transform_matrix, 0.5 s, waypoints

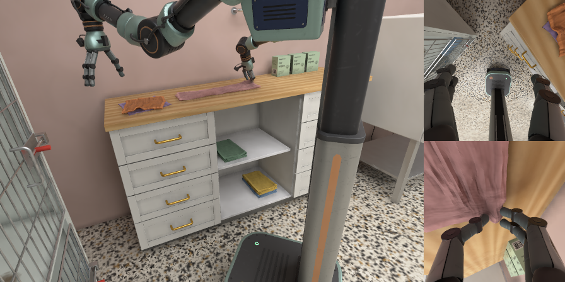R 358 -748 917, -3 -49 -87, 69 -64 34, 18, tips 0 -18 145, 12 18 146, -12 17 146. L 639 92 1100, 0 0 -100, 0 -100 0, 126, tips 0 75 145, 12 -74 147, -12 -74 147. Camera -54 730 1249, 39 -81 -44, -91 -40 -7
right matrix: 0.727 0.686 -0.028 0.358 0.587 -0.641 -0.494 -0.748 -0.357 0.343 -0.869 0.917; gripper: 0.018; thumb: 0.000 -0.018 0.145; index: 0.012 0.018 0.146; middle: -0.012 0.017 0.146
left matrix: 1.000 0.001 -0.002 0.639 0.001 -1.000 0.002 0.092 -0.002 -0.002 -1.000 1.100; gripper: 0.126; thumb: 0.000 0.075 0.145; index: 0.012 -0.074 0.147; middle: -0.012 -0.074 0.147

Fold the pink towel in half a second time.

right matrix: 0.687 0.720 -0.100 0.360 0.613 -0.648 -0.452 -0.749 -0.390 0.249 -0.887 0.940; gripper: 0.028; thumb: 0.000 -0.023 0.146; index: 0.012 0.023 0.146; middle: -0.012 0.022 0.147
left matrix: 1.000 0.001 -0.001 0.639 0.001 -1.000 0.001 0.092 -0.001 -0.001 -1.000 1.100
